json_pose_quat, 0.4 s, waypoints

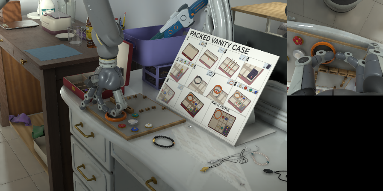R 530 148 16, 0 0 -100, -38 93 0, 2, tips 0 -14 157, 30 108 170, 0 10 160, -30 112 167. Camera 101 -1038 613, 39 83 -39, 91 -42 2
{"arm": {"position": [0.530, 0.148, 0.016], "rotation": [0.001, 0.192, -0.981, 0.000], "gripper": 0.002, "thumb": [0.000, -0.014, 0.157], "index": [0.030, 0.108, 0.170], "middle": [0.000, 0.010, 0.160], "ring": [-0.030, 0.112, 0.167]}}

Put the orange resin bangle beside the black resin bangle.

{"arm": {"position": [0.530, 0.148, 0.019], "gripper": 0.000, "thumb": [0.000, -0.011, 0.156], "index": [0.030, 0.112, 0.167], "middle": [0.000, 0.007, 0.158], "ring": [-0.030, 0.103, 0.172]}}
